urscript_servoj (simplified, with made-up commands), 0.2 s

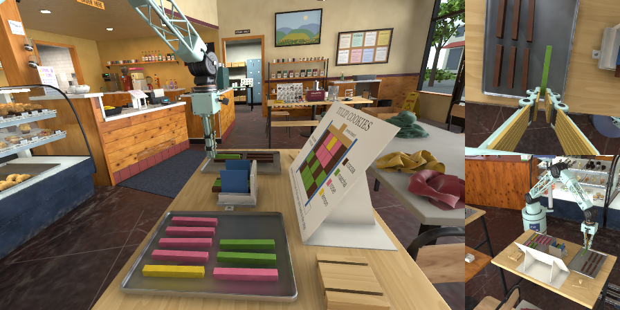R joints -34 45 83 0 52 69, 774 494 71, 0 0 -100, -58 -82 0, 12. Torso joints 58. Base. Camera 489 -356 367, 38 86 -33, 90 -42 -5
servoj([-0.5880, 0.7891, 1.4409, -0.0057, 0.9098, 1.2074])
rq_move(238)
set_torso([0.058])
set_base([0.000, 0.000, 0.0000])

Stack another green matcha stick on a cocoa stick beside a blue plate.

servoj([-0.5555, 0.7240, 1.5305, -0.0031, 0.8862, 1.1737])
rq_move(240)
set_base([0.000, 0.000, -0.0002])
